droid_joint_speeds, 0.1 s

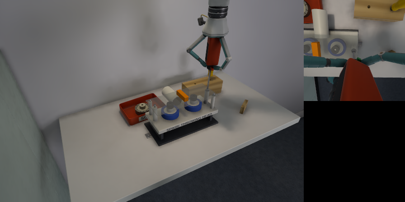R joints 26 115 -44 110 -74 69 -14, 309 -518 215, 0 -2 -100, -96 -29 1, 25, tips 0 -19 165, 16 10 166, -17 10 166. Torso joints 440. Base. Camera 260 207 586, 31 -75 -58, -94 -35 -4

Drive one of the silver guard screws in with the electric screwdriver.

[0.00, 0.00, 0.00, 0.00, 0.00, 0.00, 0.00, 0.94, 0.000, 0.000, 0.000, 0.000, 0.000, 0.000, 0.000, 0.000, 0.000, 0.000, 0.000, 0.000, 0.00]
